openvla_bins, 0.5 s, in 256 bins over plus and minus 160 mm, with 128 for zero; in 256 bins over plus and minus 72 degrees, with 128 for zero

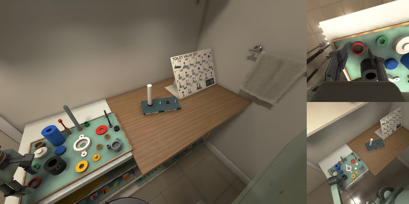R -455 288 426, 0 76 64, -32 -61 72, 57. Base. Camera 1342, 0 -76 -64

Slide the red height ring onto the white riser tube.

128 139 137 128 128 128 121 128 128 128
